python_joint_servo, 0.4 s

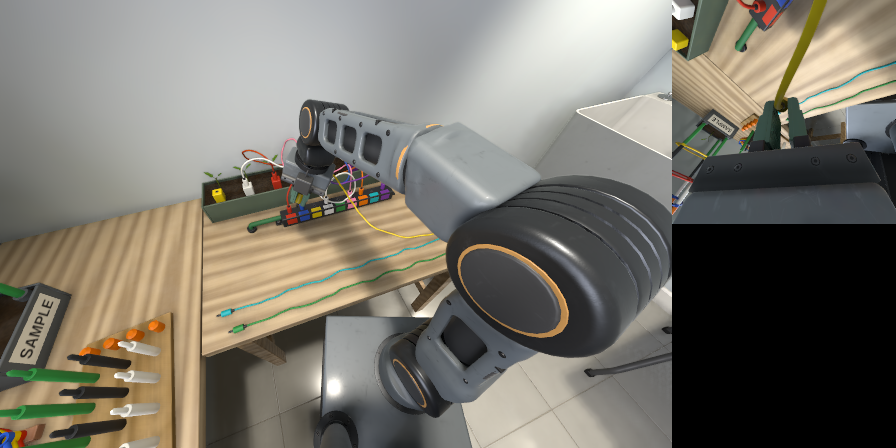R joints -31 1 106 19 64 35, 382 257 223, 1 34 -94, -18 -92 -34, 13. Torso joints 343. Base. Head 1 53. Camera 14 168 603, 60 1 -80, 2 -100 0
arm.servo_j([-0.544, 0.011, 1.844, 0.324, 1.110, 0.607])
arm.gripper.move(0.013)
torso.move(0.343)
base.move(0.000, 0.000, 0.000)
head.move(0.017, 0.924)

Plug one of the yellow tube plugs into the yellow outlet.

arm.servo_j([-0.472, 0.034, 1.849, 0.176, 0.982, 0.356])
arm.gripper.move(0.000)
